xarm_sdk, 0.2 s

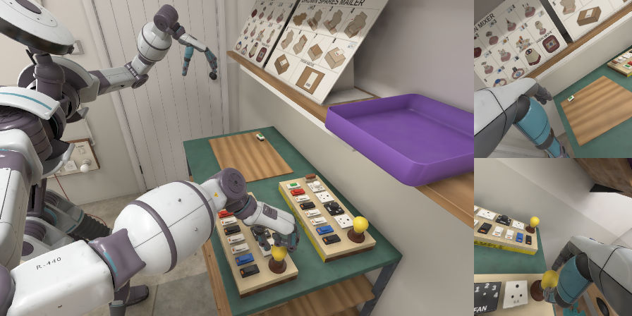R 661 -498 129, 10 -6 -99, 86 -49 12, 26, tips 22 26 152, 23 90 155, 8 56 87. L 610 330 412, 0 0 -100, -100 0 0, 119, tips 22 14 152, 30 -130 154, 6 -130 154. Base. Camera 431 -898 727, 23 80 -55, 96 -29 -2
right.set_servo_cartesian([661.0, -497.5, 129.2, 173.1, 0.0, 60.5])
right.set_gripper_position(186)
right.move_thumb(21.7, 26.3, 152.4)
right.move_index(22.7, 89.6, 154.6)
right.move_middle(8.4, 56.1, 86.8)
left.set_servo_cartesian([610.0, 330.0, 411.9, -180.0, -0.2, -90.1])
left.set_gripper_position(850)
left.move_thumb(21.5, 13.7, 151.9)
left.move_index(29.9, -129.6, 153.6)
left.move_middle(5.8, -130.1, 154.5)
base.move(0.0, 0.0, 0.0)

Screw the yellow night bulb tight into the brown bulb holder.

right.set_servo_cartesian([661.0, -497.8, 128.0, 173.1, 0.0, 60.5])
right.set_gripper_position(179)
right.move_thumb(6.7, 28.3, 152.4)
right.move_index(37.7, 87.6, 154.6)
right.move_middle(8.4, 56.1, 86.2)
left.set_servo_cartesian([609.8, 330.1, 412.1, -180.0, -0.2, -90.1])
base.move(0.1, 0.0, 0.0)
